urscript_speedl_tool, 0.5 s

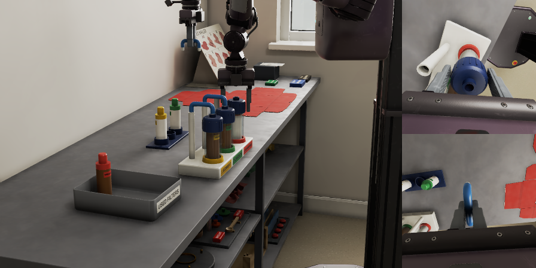R -37 281 2201, 0 100 0, 36 0 93, 11. L 104 438 1855, 0 100 -1, 100 0 -6, 65. Base. Camera 582, 0 27 96, 100 1 0

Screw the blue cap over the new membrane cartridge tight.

speedl(in_tool([0.000, 0.000, 0.000, 0.00, 0.00, 0.00]), a=5) # right
rq_move(254) # right
speedl(in_tool([0.000, 0.000, 0.001, 0.00, 0.01, -2.09]), a=5) # left
rq_move(105) # left
set_base([0.000, 0.000, 0.000])
